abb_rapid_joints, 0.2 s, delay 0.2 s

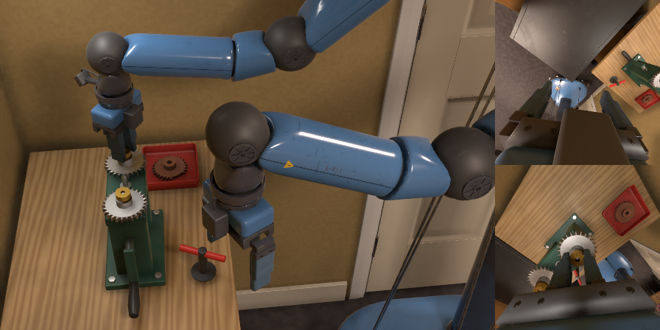R joints 28 41 57 0 -98 -145, 595 -491 238, 0 0 -100, -89 -45 0, 25. L joints -25 53 62 0 -115 25, 636 -46 390, 0 0 -100, 0 -100 0, 94. Torso joints 802. Base. Camera 987 454 1142, -43 -59 -69, -81 58 1
T_ROB_R: MoveAbsJ [28.2,40.7,57.0,0.2,-98.0,-144.7], vmax, fine, tool0;
T_ROB_R: g_MoveTo 25.1;
T_ROB_L: MoveAbsJ [-25.2,52.7,62.0,0.0,-114.7,25.2], vmax, fine, tool0;
T_ROB_L: g_MoveTo 94.0;
Set_torso [801.8];
Set_base [0.0,0.0,0.0];

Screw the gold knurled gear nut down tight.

T_ROB_R: MoveAbsJ [28.3,40.6,57.4,0.3,-98.0,-102.4], vmax, fine, tool0;
T_ROB_R: g_MoveTo 0.0;
T_ROB_L: MoveAbsJ [-25.2,52.6,62.1,0.0,-114.7,25.2], vmax, fine, tool0;
